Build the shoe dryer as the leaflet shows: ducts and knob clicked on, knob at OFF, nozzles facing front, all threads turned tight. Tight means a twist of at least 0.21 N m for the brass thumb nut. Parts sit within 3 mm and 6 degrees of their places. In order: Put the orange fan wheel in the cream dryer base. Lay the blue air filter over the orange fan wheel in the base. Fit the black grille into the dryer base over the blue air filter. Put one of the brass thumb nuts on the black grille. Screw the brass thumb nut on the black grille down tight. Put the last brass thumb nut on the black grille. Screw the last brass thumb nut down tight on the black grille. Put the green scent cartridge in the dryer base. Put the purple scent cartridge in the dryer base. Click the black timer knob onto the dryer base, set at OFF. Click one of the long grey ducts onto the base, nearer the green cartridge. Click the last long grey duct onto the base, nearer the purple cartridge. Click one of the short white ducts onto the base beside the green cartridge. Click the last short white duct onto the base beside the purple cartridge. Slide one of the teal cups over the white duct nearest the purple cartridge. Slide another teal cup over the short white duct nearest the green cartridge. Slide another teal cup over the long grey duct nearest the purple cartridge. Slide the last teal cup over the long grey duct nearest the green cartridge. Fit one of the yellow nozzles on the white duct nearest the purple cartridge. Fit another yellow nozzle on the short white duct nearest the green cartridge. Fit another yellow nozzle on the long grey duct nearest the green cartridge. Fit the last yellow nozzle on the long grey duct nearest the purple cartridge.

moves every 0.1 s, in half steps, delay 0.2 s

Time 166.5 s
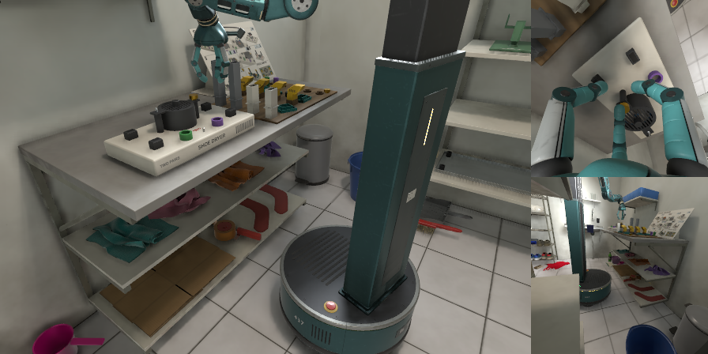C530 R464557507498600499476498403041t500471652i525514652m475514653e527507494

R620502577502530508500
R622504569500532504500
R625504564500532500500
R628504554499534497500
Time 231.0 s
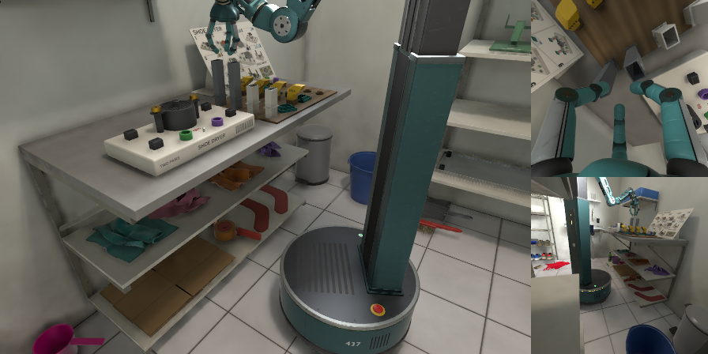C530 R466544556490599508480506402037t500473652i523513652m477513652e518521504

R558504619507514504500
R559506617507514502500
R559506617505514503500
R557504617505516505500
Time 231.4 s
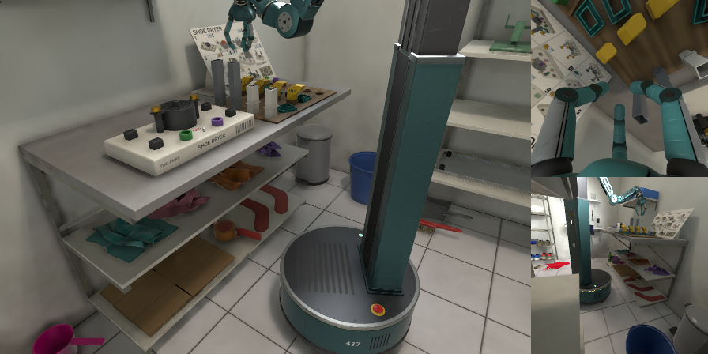C530 R479545581488598513470509405037t500473652i523513652m477513652e523520515

R555504618507516504500
R555506618507514502500
R557510615505514503500
R552526608505514503500
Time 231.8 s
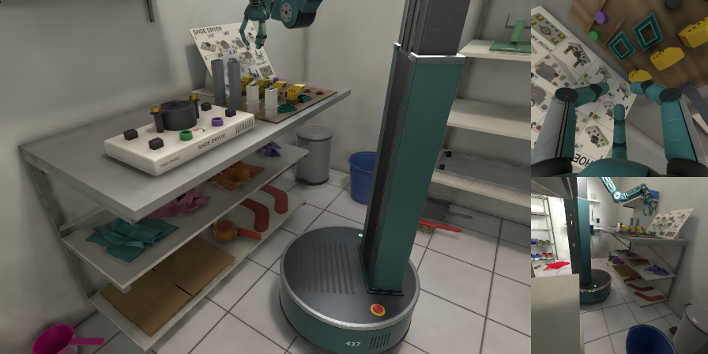C530 R491547607487598517459511409037t500473652i523513652m477513652e526515527

R544546592507512502500
R527564559
R512566528504502501500
R502542506502502501500
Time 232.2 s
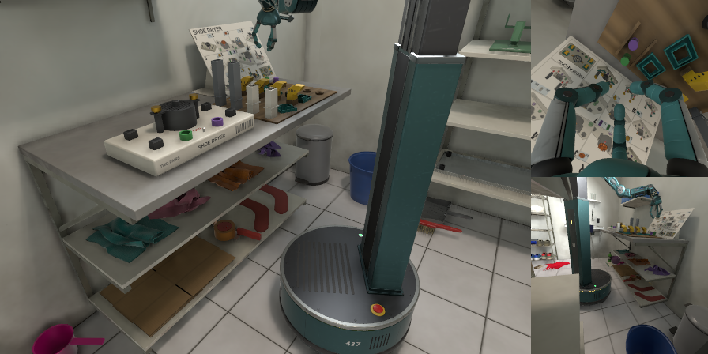C530 R502554628487597521451512414037t500473652i523513652m477513652e529505540

R498514499
hold
hold
R498502501
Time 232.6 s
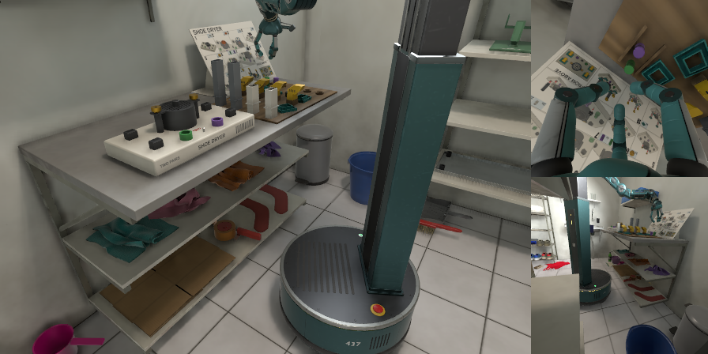C530 R503561630487597522450513414037t500473652i523513652m477513652e530503543

R498510501e500510500
R500524500e500526500
R499542498e499540498
R500550500e500544500
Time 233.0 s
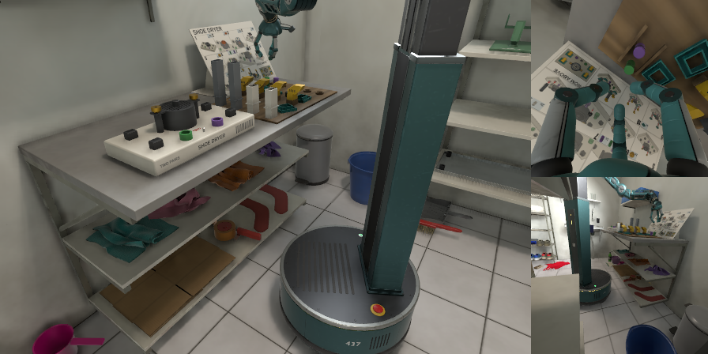C530 R503563630487597522450513414037t500473652i523513652m477513652e530504543

R500554500e500544500
R500548500e500542500
R500540500e500542500
R500528500e499544498
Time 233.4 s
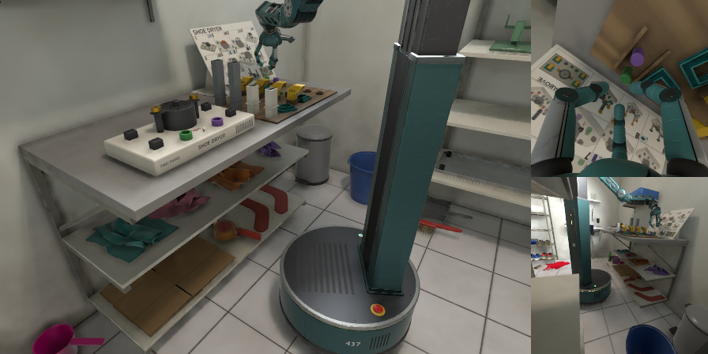C530 R503574630487597522450513414037t500473652i523513652m477513652e530512543

Re499528498
hold
hold
hold
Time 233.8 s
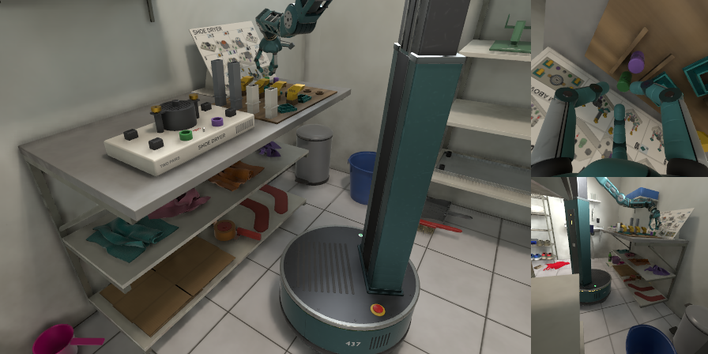C530 R503579630487597522450513414037t500473652i523513652m477513652e530521543

R500502500
R500504500
R496520499
R493536498
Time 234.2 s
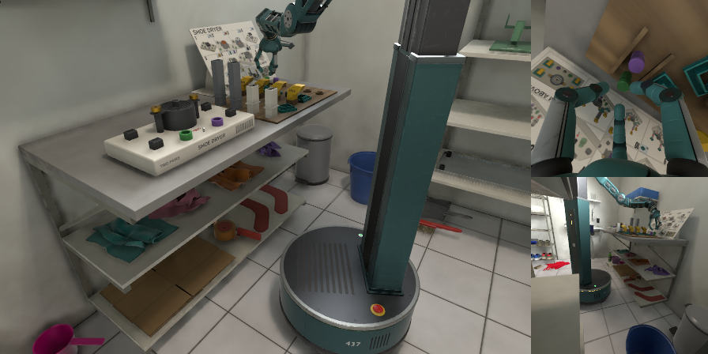C530 R503579630487597522450513414037t500473652i523513652m477513652e530520543

R496542499
R498536501
R500520500
hold
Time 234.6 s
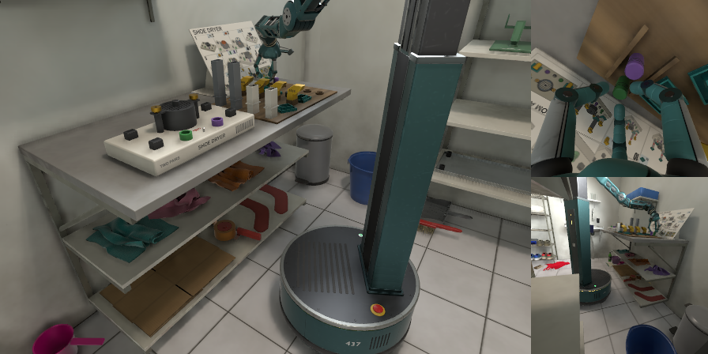C530 R502585630487597522450513414037t500473652i523513652m477513652e529519544

hold
hold
Rt500506500i496498500m504498500
Rt500511500i491495500m509495500
Rt500511500i490494500m510494500
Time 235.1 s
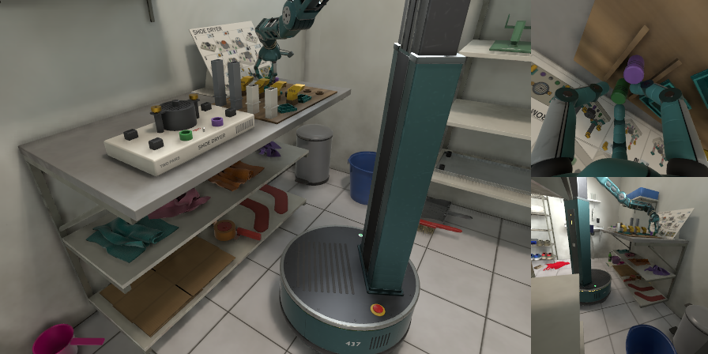C530 R502588630487597522450513414037t500474652i523513652m477513652e528518544

Rt500503499i496498499m504498499
Rt500506497i492495496m508495496
Rt500511494i486492492m514492492
Rt500512494i485491491m515491491
